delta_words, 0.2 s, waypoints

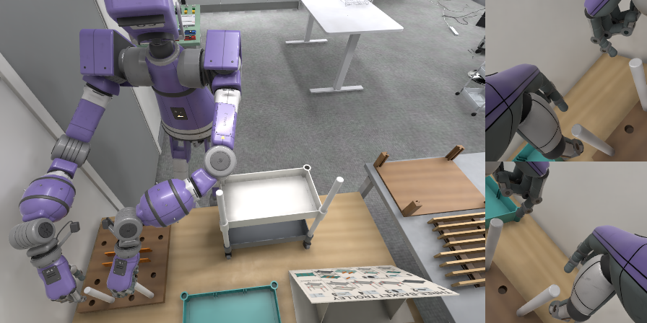R -479 782 155, 0 100 0, 45 0 -89, 29, tips 15 17 124, 15 78 125, 6 43 74, -10 40 66. L -341 781 171, 0 100 0, 23 0 97, 29, tips 15 -16 125, 15 -77 126, 7 -44 74, -10 -40 66. Base. Camera 989, 0 77 63, 100 0 0

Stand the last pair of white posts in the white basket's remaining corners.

R right 1 down 26 near 1 close 6t500505500i500495500m500500500r500500499 L down 26 near 1 close 7t500494500i500505500m500500500r500500499 B500500500
